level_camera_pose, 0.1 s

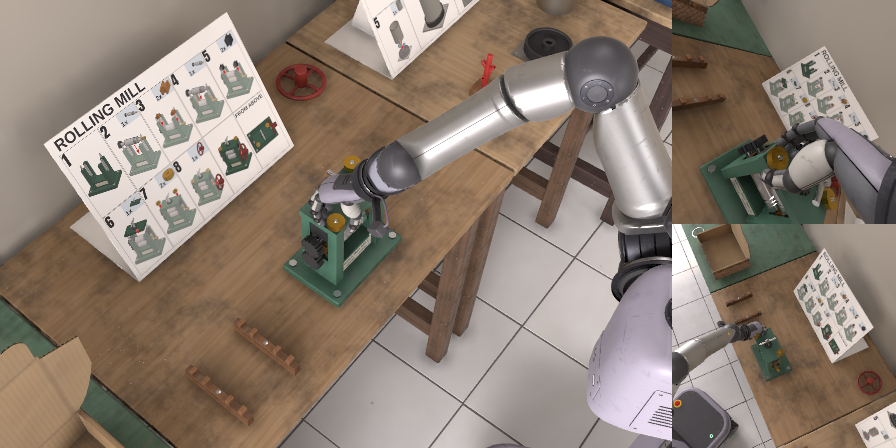R 3 1050 772, 1 100 1, -92 1 39, 34, tips 12 16 104, 18 63 106, 4 63 106, -11 63 102. Base. Camera 1241, 0 81 59, 100 0 0
R501763443501600501408501539034t500500500i500500500m500500500r500500500 B500500500

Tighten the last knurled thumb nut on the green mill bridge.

R501763443501600501400501496035m500501500
